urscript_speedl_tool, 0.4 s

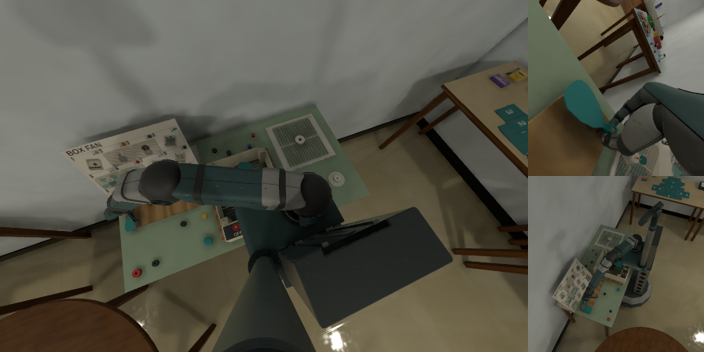R -615 799 141, -11 95 29, -94 0 -35, 5, tips 15 32 124, 16 60 125, 6 44 73. Base. Camera 1573, 0 93 36, 100 0 0

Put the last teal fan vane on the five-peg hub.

speedl(in_tool([-0.005, 0.001, -0.015, 0.00, 0.00, 0.00]), a=5)
rq_move(255)
set_thumb([0.000, 0.004, -0.001])
set_index([0.000, -0.003, -0.001])
set_middle([0.000, 0.000, -0.006])
set_base([0.000, 0.000, 0.000])
